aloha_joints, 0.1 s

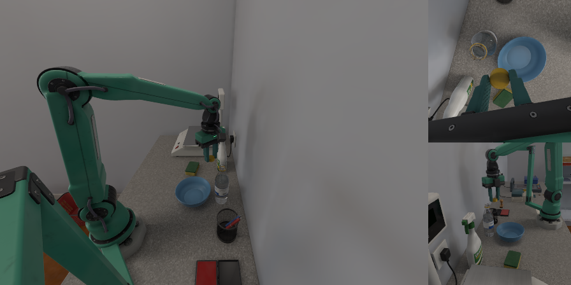R joints 17 6 103 72 -100, 377 -112 254, 0 0 -100, -99 11 0, 30. Camera 44 -457 610, 61 60 -51, 70 -71 0
[0.290, 0.100, 1.796, 1.250, -1.750, 0.28]

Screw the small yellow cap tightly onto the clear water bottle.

[0.351, 0.185, 1.694, 1.266, -2.021, 0.19]
